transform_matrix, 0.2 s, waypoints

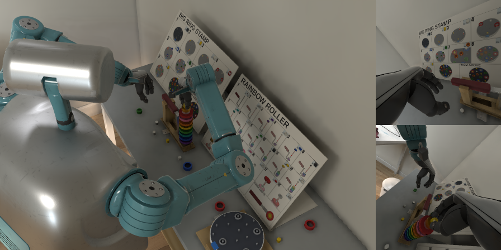R 520 44 1011, 0 0 -100, 57 82 0, 7, tips 15 36 124, 24 58 125, 6 58 124. L 521 233 931, 15 -27 -95, -87 -49 0, 32, tips 15 -23 124, 24 -71 125, 6 -70 125. Base. Camera -254 -628 1975, 53 45 -72, 66 -75 1
right matrix: -0.819 0.573 0.000 0.520 0.573 0.819 0.002 0.044 0.001 0.002 -1.000 1.011; gripper: 0.007; thumb: 0.015 0.036 0.124; index: 0.024 0.058 0.125; middle: 0.006 0.058 0.124
left matrix: 0.469 -0.870 0.148 0.521 -0.827 -0.492 -0.271 0.233 0.309 0.004 -0.951 0.931; gripper: 0.032; thumb: 0.015 -0.023 0.124; index: 0.024 -0.071 0.125; middle: 0.006 -0.070 0.125
base: 0.000 0.000 0.000

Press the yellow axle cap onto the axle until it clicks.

right matrix: -0.820 0.573 0.001 0.520 0.573 0.820 0.002 0.044 0.000 0.002 -1.000 1.011; gripper: 0.005; thumb: 0.015 0.035 0.124; index: 0.024 0.059 0.125; middle: 0.006 0.059 0.124
left matrix: 0.471 -0.870 0.149 0.521 -0.827 -0.494 -0.270 0.233 0.308 0.003 -0.951 0.931
